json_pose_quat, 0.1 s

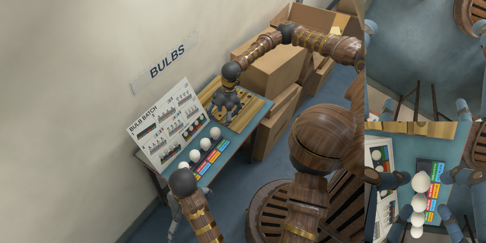R 542 43 187, 6 11 -99, -79 61 2, 74, tips 0 -47 179, 47 0 178, 0 47 179, -47 0 179. L 318 538 260, 0 0 -100, 0 -100 0, 195, tips 0 110 179, 110 0 179, 0 -110 179, -110 0 179. Base. Camera 52 723 1219, 48 -40 -78, -74 -66 -11
{"right": {"position": [0.542, 0.043, 0.187], "rotation": [0.052, -0.438, 0.896, 0.037], "gripper": 0.074, "thumb": [0.000, -0.047, 0.179], "index": [0.047, 0.000, 0.178], "middle": [0.000, 0.047, 0.179], "ring": [-0.047, 0.000, 0.179]}, "left": {"position": [0.318, 0.538, 0.260], "rotation": [0.001, 1.000, 0.000, -0.001], "gripper": 0.195, "thumb": [0.000, 0.110, 0.179], "index": [0.110, 0.000, 0.179], "middle": [0.000, -0.110, 0.179], "ring": [-0.110, 0.000, 0.179]}, "base": [0.000, 0.000, 0.000]}

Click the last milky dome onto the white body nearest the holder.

{"right": {"position": [0.538, 0.033, 0.191], "rotation": [0.050, -0.439, 0.896, 0.036], "index": [0.048, 0.000, 0.179], "ring": [-0.047, 0.000, 0.178]}, "left": {"rotation": [0.000, 1.000, 0.000, -0.001]}}
